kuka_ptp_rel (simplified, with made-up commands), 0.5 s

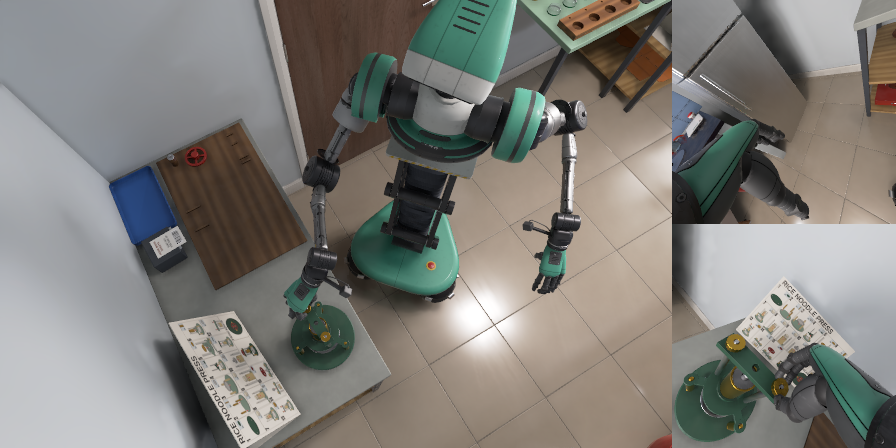R joints 45 18 -29 81 8 -88 43, 617 -203 278, 0 -1 -100, 92 -38 0, 18, tips 12 30 124, 25 63 125, 6 63 124, -10 40 59, -21 40 54. L joints -57 25 36 127 44 -46 1, 226 441 121, -1 -1 -100, -98 -18 1, 96, tips 15 12 123, 21 -101 126, 4 -106 126, -13 -107 122, -28 -104 102. Torso joints 438. Base. Camera 837 48 1609, -35 -18 -92, -35 94 -5

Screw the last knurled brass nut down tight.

R: PTP_REL {A1 1.36, A2 -3.06, A3 -0.52, A4 -2.73, A5 -6.08, A6 -4.69, A7 9.21}
R: GRIP(2.2)
R: SET_thumb({thumb_x 3.6, thumb_y 9.7, thumb_z -5.3})
R: SET_index({index_x -0.7, index_y -4.0, index_z -1.4})
R: SET_middle({middle_x -0.3, middle_y -4.1, middle_z -1.8})
R: SET_ring({ring_x 0.1, ring_y 0.8, ring_z -1.3})
R: SET_little({little_x -0.6, little_y 2.3, little_z -3.8})
L: PTP_REL {A1 -0.05, A2 -0.03, A3 0.01, A4 0.02, A5 0.01, A6 0.04, A7 -0.03}
